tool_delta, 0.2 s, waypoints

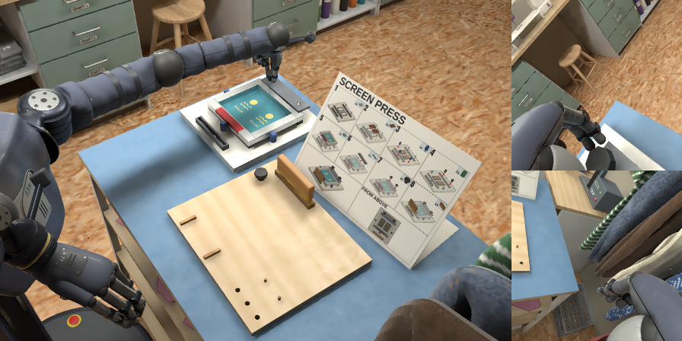R -235 734 425, 0 100 0, 99 0 -15, 96, tips 15 -12 123, 21 106 124, 4 106 125, -13 107 122, -28 104 102. L 53 985 1354, 0 100 0, 19 0 -98, 40, tips 15 -19 124, 24 -74 125, 6 -75 125, -10 -40 66, -21 -39 59. Base. Camera 1933, 0 72 69, 100 0 0

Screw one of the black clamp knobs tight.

R500500500t500500500 L499500501500499497500t501500500i500500500m500500500r500500500l500499499 B500500500
